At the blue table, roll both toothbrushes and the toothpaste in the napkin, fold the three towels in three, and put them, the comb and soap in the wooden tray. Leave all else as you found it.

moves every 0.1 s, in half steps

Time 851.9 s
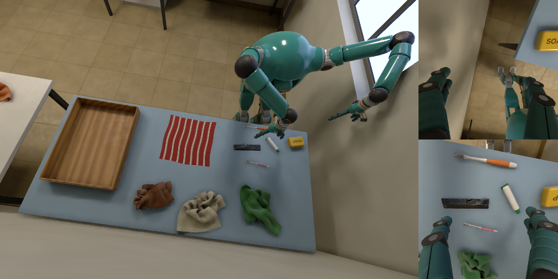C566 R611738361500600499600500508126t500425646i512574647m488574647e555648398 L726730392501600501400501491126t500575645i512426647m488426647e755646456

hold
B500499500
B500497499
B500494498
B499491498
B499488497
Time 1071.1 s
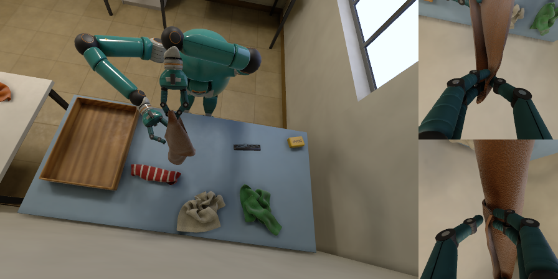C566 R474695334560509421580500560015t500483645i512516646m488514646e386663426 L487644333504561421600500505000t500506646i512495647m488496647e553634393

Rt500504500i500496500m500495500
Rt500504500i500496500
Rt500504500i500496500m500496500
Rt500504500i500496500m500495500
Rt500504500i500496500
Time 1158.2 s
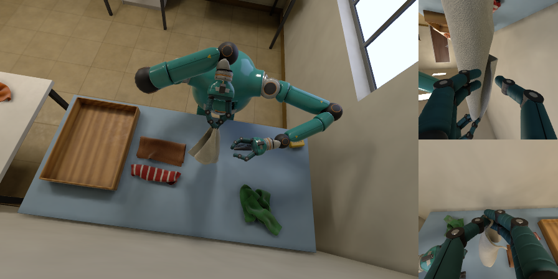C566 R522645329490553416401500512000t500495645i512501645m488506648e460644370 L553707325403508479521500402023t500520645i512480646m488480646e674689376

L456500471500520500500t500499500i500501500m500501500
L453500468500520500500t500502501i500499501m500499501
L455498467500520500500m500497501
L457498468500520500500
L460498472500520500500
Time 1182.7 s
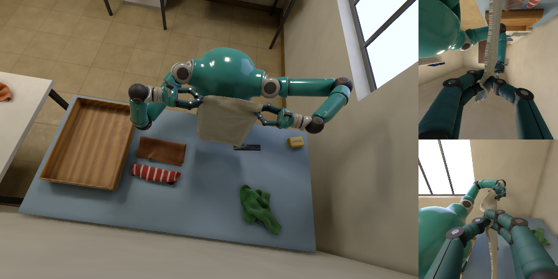C566 R508661364600509502502500400000t500496645i512501645m488506648e437729370 L571671357404514526474500403000t500505642i512493645m488492645e677669398

hold
hold
hold
hold
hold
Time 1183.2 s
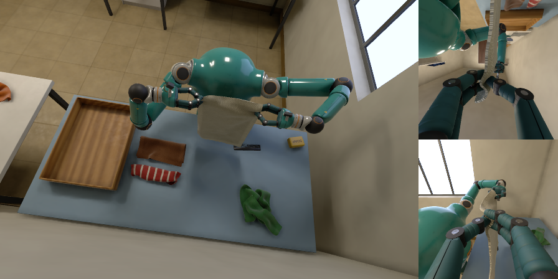C566 R508661364600509502502500400000t500496645i512501645m488506648e437729370 L571671357404514526474500403000t500505642i512493645m488492645e677669398

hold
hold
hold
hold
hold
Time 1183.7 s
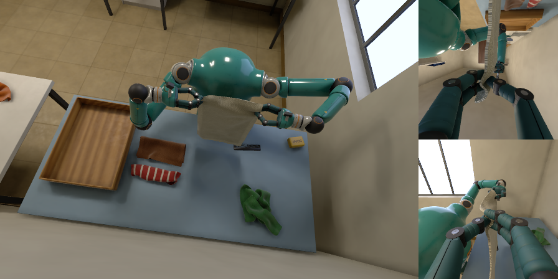C566 R508661364600509502502500400000t500496645i512501645m488506648e437729370 L571671357404514526474500403000t500505642i512493645m488492645e677669398

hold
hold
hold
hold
R500502500488496502500 L501500502489504500500
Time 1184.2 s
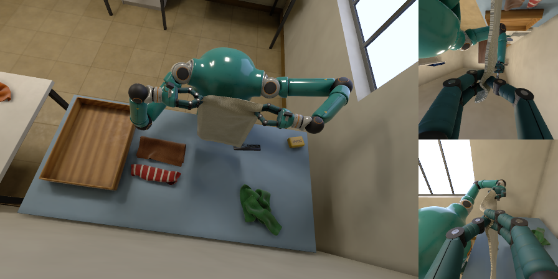C566 R508661364600509502502500400000t500496645i512501645m488506648e437729370 L571671357404514526474499403000t500505642i512493645m488492645e677669398

R500504500477490506500 L501502502477508500500
R500504500473488507500 L500504500473510501500
R501504502473490507500 L500504500473510501500
R499504503473490507500 L501504502471510502500
R499504503473490507500 L501504504470510500500
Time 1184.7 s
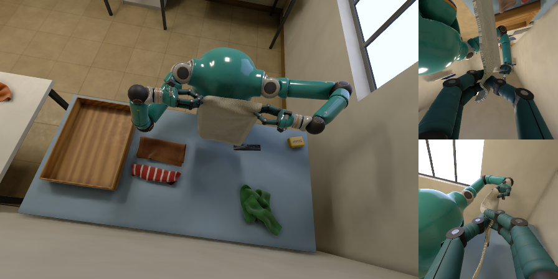C566 R508662365598516508512476404000t500496645i512500645m488507648e441727367 L572672357407520530466476409000t500505642i512492645m488492645e677671394

R501504502470488506500 L501506504472510499500
R501504502470488506500e519490483 L501506502473510501500
R499506503473490507500 L501506502473510501500
R499506503473490507500 L499506503472510499500
R499506503471490508500 L499506504470508500500
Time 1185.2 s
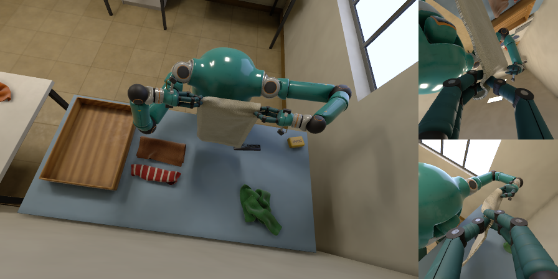C566 R507664366596525513523453415000t500496645i512500645m488507648e445724363 L572674358410529532457454423000t500505642i512492645m488492645e676673390

R499506503471490508500 L501506504471508502500
R501506504473490507500e501486496 L501506504473510501500
R501506504473488507500e486484503 L501506502472510499500
R499506503471488508500e475482509 L501506502472510499500
R499506503473490507500e479482507 L501506504472510499500
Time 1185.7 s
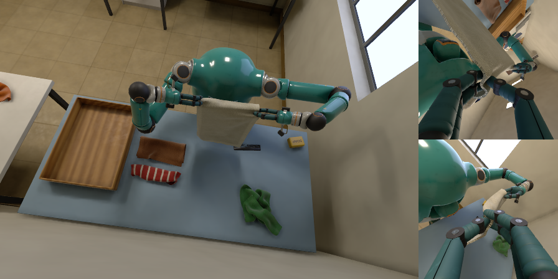C566 R507666366593535514535434434000t500496645i512500645m488506647e443719362 L572676359413538531451435442000t500505642i512492645m488492645e676674389

R499504504472490506500e489484504 L499506504471510502500
R499506503472490506500e487484505 L501506504473510501500
R499506503473490507500e483482506 L501506504472510499500
R499506503473490507500 L501506502472510499500
R499504504471490508500e491482503 L501504504472510499500
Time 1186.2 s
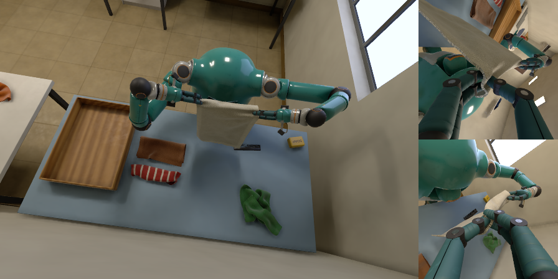C566 R507668367589544512545422457000t500497645i512500645m488507647e440715363 L572678360416547528446423467000t500505642i512492645m488492645e676674388

R501504502471488508500e479480512 L501506504473510501500
R501504502473488507500e476478515 L501506504473510501500
R499504503472490506500e479482512 L501504502472510499500
R499504504472490506500 L501504502470510500500
R499502503473490507500e489482506 L501504502473510501500
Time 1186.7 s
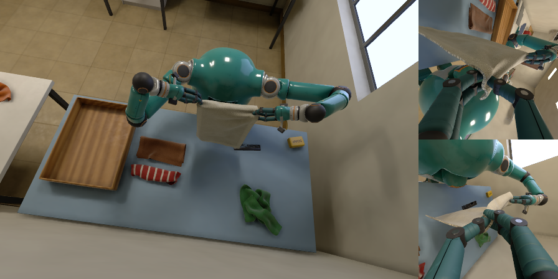C566 R507669368585553508553417484000t500497645i512500645m488507647e435710365 L572679360419554523444417494000t500505642i512492645m488492645e676673389

R501500502473490507500e483476512 L501502502473510501500
R499502503475490507500 L501502502475508500500
R498502501482494504500 L501502502483504500500
R500500500 L500500500494502500500
hold
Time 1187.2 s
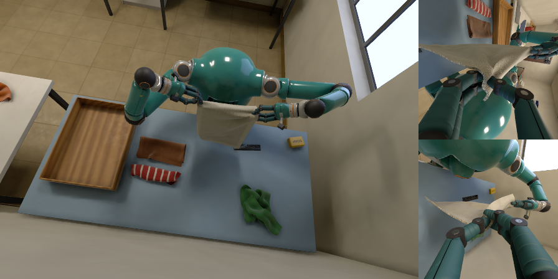C566 R507670368582557504557418503000t500497645i512500645m488507647e434706366 L572680361420557517444418512000t500505642i512492645m488492645e676672392

hold
hold
Re480492516
Re458480538
Re448472550
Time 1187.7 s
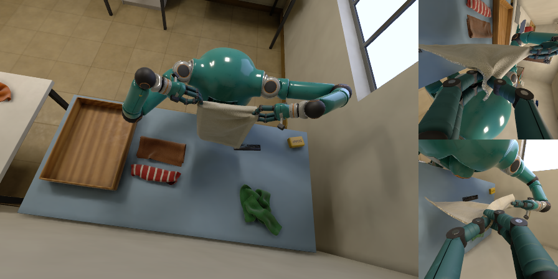C566 R507670368582558504557418503000t500497645i512500645m488507647e429704370 L572680361420557518444418512000t500505642i512492645m488492645e676672391

Re451468553
Re455468554
Re459464557
R500500500502500499500e464462555
Re470462553
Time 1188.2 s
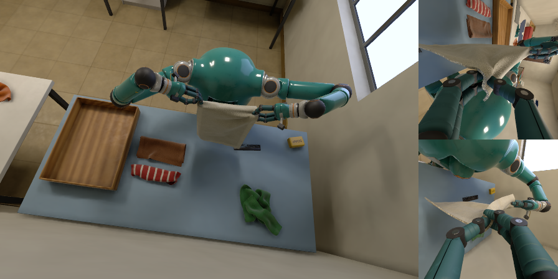C566 R507670368582558504558418502000t500497645i512500645m488507647e417694385 L572680361420557518444418512000t500505642i512492645m488492645e676672391

Re477462548
hold
hold
hold
hold
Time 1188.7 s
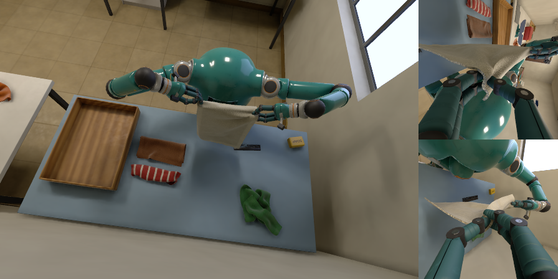C566 R507670368582557504557418502000t500497645i512500645m488507647e414690391 L572680361420557518444418512000t500505642i512492645m488492645e676672391

hold
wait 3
R494502458 L495500457e491524450
R486504414 L489504415e474544403
R486514395 L484514395
R486524399e524514460 L486522399
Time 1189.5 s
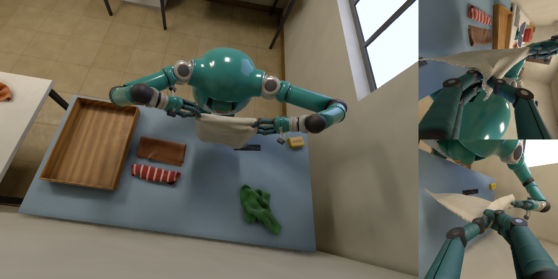C566 R505672350582557505557418502000t500497645i512500645m488507647e418692383 L570682343420557518444418512000t500505642i512492645m488492645e672679375

R487532409498500501500e520520467 L487532409
R487542415e521522469 L487540415
R489550426498502501500e514526480 L490550423
R491554438498504501500e509526488 L493554437498496501500
R493556445e507528491 L491554446
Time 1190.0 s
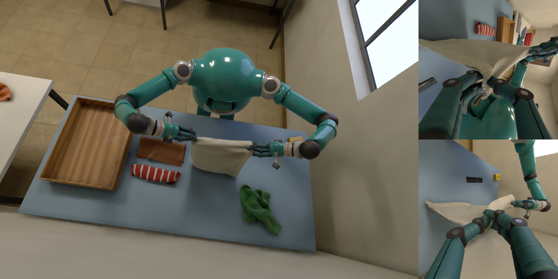C566 R502685329582558504558418502000t500497645i512500645m488507647e423698376 L567695322420557517444418511000t500505642i512492645m488492645e664689361

R493554450500504500500 L492552448500496500500
R492554448500504500500 L493554445500496500500
R493554445498504501500 L491554446498496501500
R493554445498504501500 L491554446498496501500
R492554448500504500500 L491554446500496500500
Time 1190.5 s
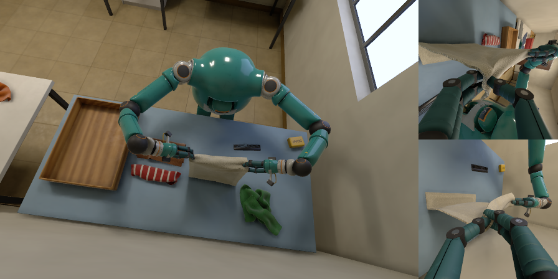C566 R501700314582558501558418500000t500497645i512500645m488507647e427705372 L566710307419557515444418510000t500505642i512492645m488492645e659697355

R491556446500504500500 L491554446499496498500
R491554446498504501500 L491554446499496498500
R493554445498504501500 L493554445500496500500
R493554445500504500500 L493554445498496501500
R493556445500504500500e522508484 L491554444498496501500
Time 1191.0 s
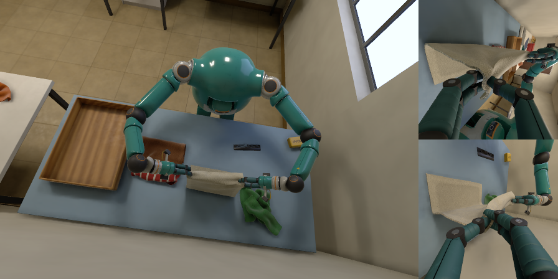C566 R499716299582557499557418498000t500497645i512500645m488507647e434711367 L564726292419557512444418508000t500505642i512492645m488492645e650705348

R493552451498504501500e522506484 L492550448500496500500
R496530470 L496532470500496500500
R499510490 L499510490
hold
hold
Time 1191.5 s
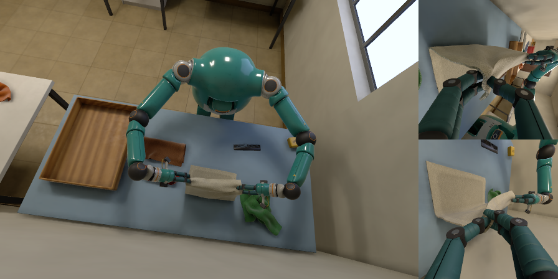C566 R498721294582557497557418498000t500497645i512500645m488507647e437712365 L563732286419557511443418507000t500505642i512492645m488492645e645708345

hold
hold
hold
hold
hold
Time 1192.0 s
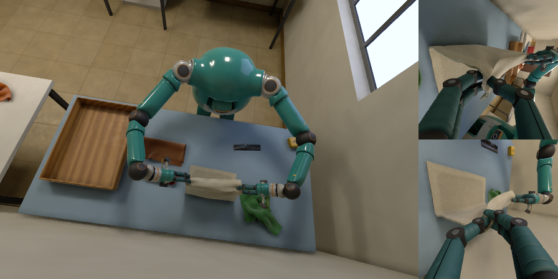C566 R498721294582558497558418498000t500497645i512500645m488507647e437712365 L563731286419557511443418507000t500505642i512492645m488492645e645708345

hold
hold
hold
hold
hold
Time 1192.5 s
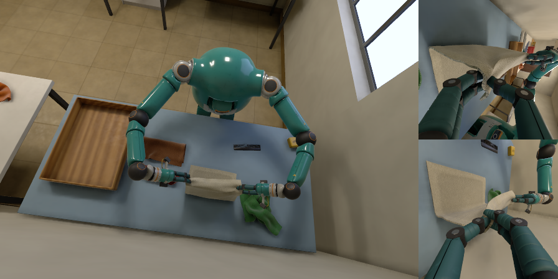C566 R498721294582558497558418498000t500497645i512500645m488507647e437712365 L563731286419557511443418507000t500505642i512492645m488492645e645708345

hold
hold
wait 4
R498506488500506500500 L498508488499494498500
R496514478500512500500 L496516476499490498500
R494522470500514500500 L493520468501488497500
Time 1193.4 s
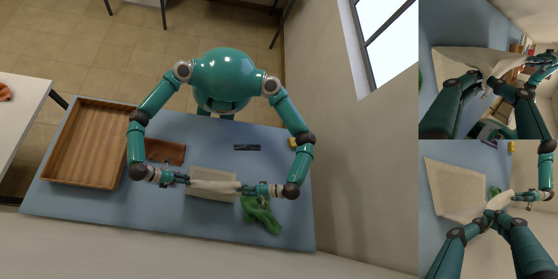C566 R498723291582558494557418495000t500497645i512500645m488507647e437713365 L563733284419558507442418505000t500505642i512492645m488492645e644708345

R494524466500514500500 L491522463501486496500
R494524464500514500500 L492524458499486496500
R492524460498514501500 L491526457499486496500
R494526460498512501500 L490528455501486496500
R494528460500512500500 L490528455499486498500
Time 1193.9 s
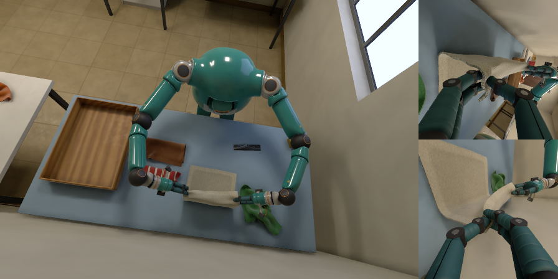C566 R496730281580557484556418489000t500497645i512500645m488507647e441714362 L561740272421561498439421497000t500505642i512492645m488492645e637709341

R495528462500514500500 L491528457499486498500
R494528464500514500500 L493528462499486496500
R494530470500514500500 L492528467499486496500
R495528474498514501500 L494528472501488496500
R498530482498514501500 L496526478501486496500
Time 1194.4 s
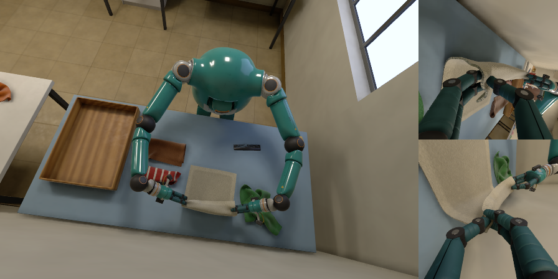C566 R494738272578557474554418482000t500497645i512500645m488506647e445716360 L559749262423563488438422490000t500505642i512492645m488492645e630711339

R499528490500512500500 L498524488501486497500
R499526503501502502500 L501526497504490499500
R502526512501492504500 L501524502508494497500
R502528518501488504500 L500524506511496496500
R504528524501486502500 L501522510512496498500
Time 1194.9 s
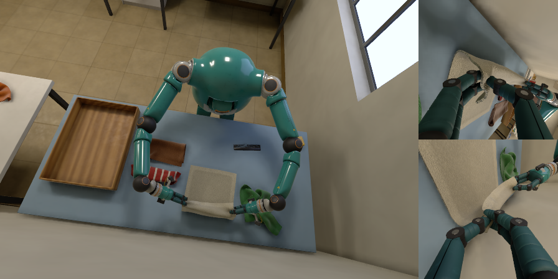C566 R495746273577559475556419481000t500497645i512500645m488507647e445720361 L559755261426566485437425480000t500504642i512492645m488492645e629713339

R506528528501486502500 L502524512512496498500
R505528526501488504500e492508507 L503522509512496498500
R502532525501490504500 L503520508511496496500
R501534521501492504500 L501520508509496497500
R503538520501492504500 L501520508508494497500
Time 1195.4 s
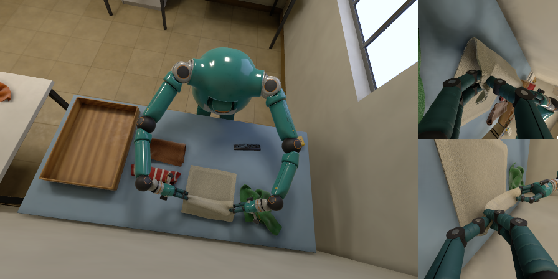C566 R496754280577561483560421487000t500497645i512500645m488507647e444724363 L559761264428569489436429470000t500504642i512492645m488492645e629715339

R505540520501492502500 L503522509509494497500
R502538518499492503500 L505520507510494499500
R501534515499494504500 L503518508508494499500
R502530512501494504500 L502516506508494497500
R501522510501494504500 L501510504508496497500
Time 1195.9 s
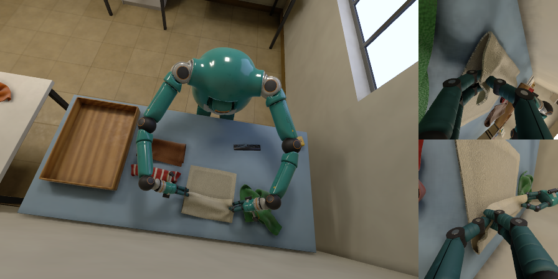C566 R496764284576564489563423491000t500497645i512500645m488507647e444728365 L560767266430571491437433460000t500504642i512492645m488492645e630717339

R500514506501496502500 L501506502506498498500
L501502502
hold
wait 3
Rt500523486i500486492m500478489 Lt500483490i500516492m500516492
R498498501t500512492i500495496m500488493 L502498499t500492496i500508496m500508496
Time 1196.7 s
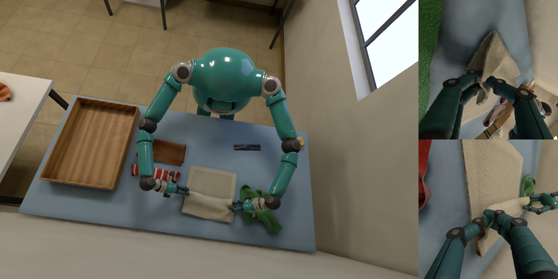C566 R496766285576564490564423492000t500497645i512500645m488507647e444728365 L560768267431572492437435458000t500504642i512492645m488492645e629716339

R498496501t500494499i500510501m500503498 Lt500507501i500496500m500496500
R499496503t500484501i500518502m500512499 Lt500515503i500489501m500489501
Rt500482502i500520503m500512500 L502498499t500517503i500488501m500488501
R498498501t500483502i500517502m500511500
Rt500494500i500506500m500504500 L500498500t500504501i500497501m500496501
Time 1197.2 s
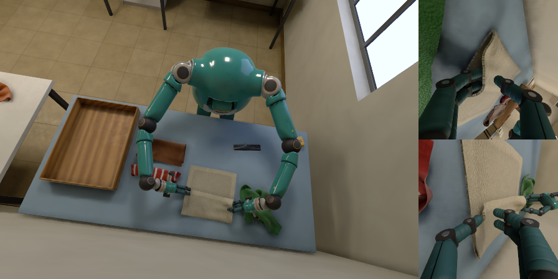C566 R496765286576564490564423492022t500480646i512519647m488519647e444728365 L560767266431572492437435458022t500520645i512481646m488481646e629716339

R498496501t500499500i500501500 L503496501
R491494503t500502500i500498500 L511492500m500501500
R481490507t500502500i500498500m500499500 L518488502m500501500
R477490506 L522486503
R477488506t500496500i500504500m500504500 L524484502t500504500i500496500m500496500
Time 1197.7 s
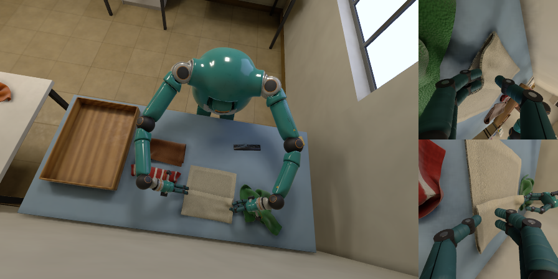C566 R492763287576564490564423492023t500479646i512519647m488519647e442727366 L564765267431572492437435458022t500520645i512481647m488481647e632715340

R479482505t500487500i500513500m500513500 L522480501t500513500i500487500m500487500
R481474507t500486500i500514500m500514500 L522474501t500514500i500486500m500486500e518480504
R483470506 L520470502
R486472507 L520472502
R491482503 L511484502
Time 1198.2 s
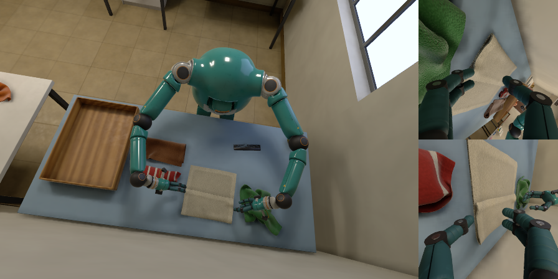C566 R487757288576564490564423492051t500465646i512533647m488533647e438725368 L570758267431572492437435458050t500535645i512467647m488467647e637711341

L504494501
hold
hold
R505494509501500508500e489486504 L496496508495508493500
R510488516502500516500 L495490517491516486500
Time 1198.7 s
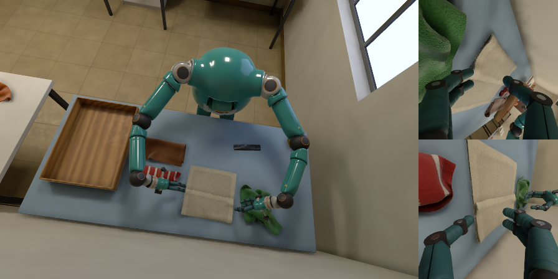C566 R487756289574566491566425491052t500465646i512534647m488534647e437723368 L570757268432573493435436460051t500535645i512467647m488466647e637710341

R511484519502500518500 L495486523490518482500
R513486519502500518500 L497486527490520482500
R516480520502500518500 L495484527490520482500
R516480522505500520500 L493484528490520482500
R517482524505500520500 L494482530490518482500
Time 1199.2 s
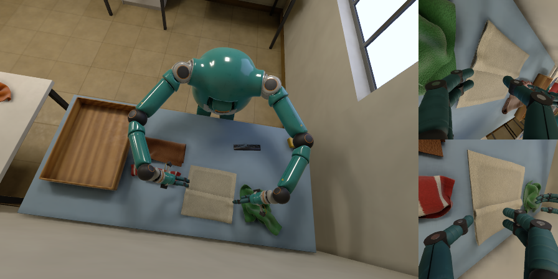C566 R491751294561579492578438490052t500465646i512534647m488534647e433718369 L568753275444583497419445480051t500535645i512467647m488466647e639703341

R518482526502498518500 L494484532490518484500
R518482528502498518500 L494486536490520484500
R518486528502500518500 L494490536490520482500
R520490527502500518500 L494490536490518482500
R523494528505500520500 L491496541491518482500
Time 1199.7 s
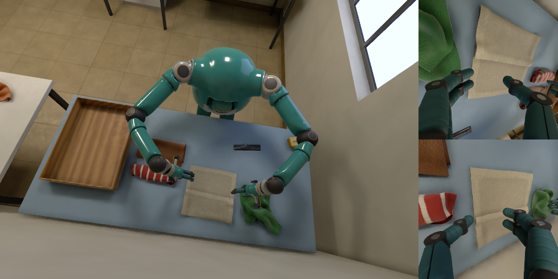C566 R496747302546589494588453489052t500465646i512534647m488534647e433713369 L567749284458591497409458501051t500535645i512467647m488466647e641698342

R526500531504500522500 L491502546495514479500
R528510537504502524500 L491510552500510475500
R534516541505502526500 L487516560501508474500
R537520544506502528500 L487522566501506474500
R537524544506504528500 L487526566501506472500
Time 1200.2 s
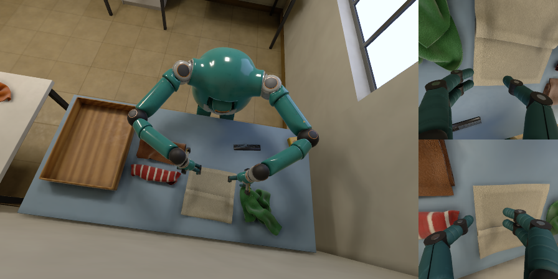C566 R503750313524597497596476486052t500465646i512534647m488534647e437710364 L564752300479598499403480511051t500535645i512467647m488466647e639694341

R534524543505504526500 L488526563501508472500
R530522536505502526500 L490522555501508474500
R525518527505502526500 L490518544500508475500e463488485
R514508514502502516500e524488483 L495510523500504483500
R504502505
